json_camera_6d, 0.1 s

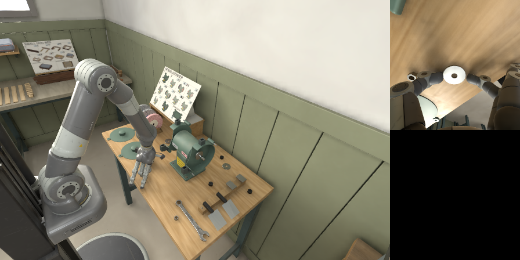R -280 232 1150, -13 79 60, -25 56 -79, 48, tips 0 -37 159, 30 121 160, 0 35 161, -30 125 157. Base. Camera 882, 5 -81 -58
{"arm": {"position": [-0.280, 0.232, 1.150], "rotation": [0.959, 0.256, -0.124, -0.251, 0.556, -0.793], "gripper": 0.048, "thumb": [0.000, -0.037, 0.159], "index": [0.030, 0.121, 0.160], "middle": [0.000, 0.035, 0.161], "ring": [-0.030, 0.125, 0.157]}, "base": [0.000, 0.000, 0.000]}

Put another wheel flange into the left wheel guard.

{"arm": {"position": [-0.280, 0.235, 1.151], "rotation": [0.959, 0.255, -0.125, -0.251, 0.556, -0.792], "gripper": 0.049, "thumb": [0.000, -0.037, 0.159], "index": [0.030, 0.128, 0.154], "middle": [0.000, 0.035, 0.161], "ring": [-0.030, 0.125, 0.157]}, "base": [0.000, 0.000, 0.000]}
